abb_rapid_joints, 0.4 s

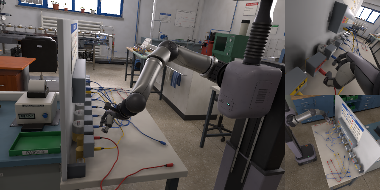R joints 110 4 42 79 80 74 -12, 611 -68 956, 47 4 -88, 11 -99 1, 13, tips 14 22 90, 14 57 91, 5 37 60, -8 35 53. Torso joints 817. Base. Camera 677 632 1352, -28 -90 -32, -96 26 10
MoveAbsJ [110.4,4.2,41.7,78.7,80.4,74.0,-11.9], vmax, fine, tool0;
g_MoveTo 12.9;
Set_thumb [13.9,21.6,90.4];
Set_index [14.2,57.4,91.5];
Set_middle [5.3,36.8,59.9];
Set_ring [-8.1,34.6,53.2];
Set_torso [816.8];
Set_base [0.0,0.0,0.0];

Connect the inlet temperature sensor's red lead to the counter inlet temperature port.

MoveAbsJ [118.1,11.7,39.5,95.9,68.4,62.8,-15.2], vmax, fine, tool0;
Set_thumb [13.9,20.8,90.6];
Set_index [14.2,58.1,91.5];
Set_middle [5.3,36.9,62.3];
Set_ring [-8.2,34.0,54.7];
